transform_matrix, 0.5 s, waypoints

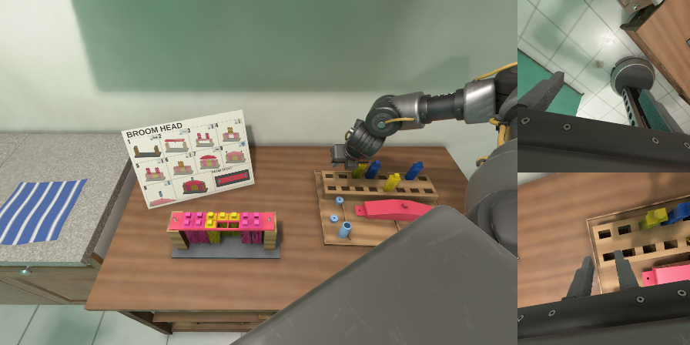R 462 -559 190, 36 -22 -91, -52 -85 1, 31. L 419 473 479, 0 0 -100, 0 -100 0, 110. Base. Head -30 50. Camera 117 -39 809, 56 -32 -77, -50 -87 0
right matrix: 0.776 -0.521 0.356 0.462 -0.471 -0.853 -0.223 -0.559 0.420 0.005 -0.908 0.190; gripper: 0.031
left matrix: 1.000 0.000 0.000 0.419 0.000 -1.000 -0.001 0.473 0.000 0.001 -1.000 0.479; gripper: 0.110
base: 0.000 0.000 0.000
head: -0.523 0.872

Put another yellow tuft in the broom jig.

right matrix: 0.769 -0.528 0.361 0.455 -0.476 -0.849 -0.229 -0.675 0.427 0.004 -0.904 0.174
left matrix: 1.000 0.000 0.000 0.420 0.000 -1.000 -0.001 0.473 0.000 0.001 -1.000 0.478
